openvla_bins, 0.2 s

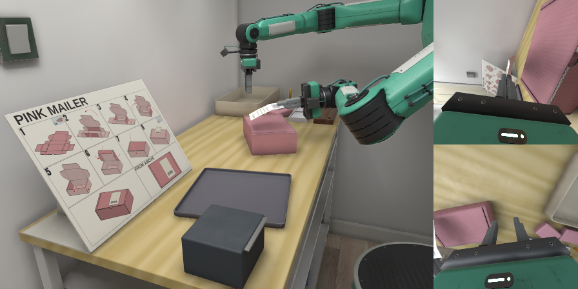R 124 -216 1299, 4 94 34, -4 -34 94, 36. L 208 -127 1076, -99 15 7, 17 92 34, 0. Base. Camera 407, -4 -94 -34

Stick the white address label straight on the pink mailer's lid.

129 135 114 128 128 128 83 136 121 160 128 122 126 0 128 128 128
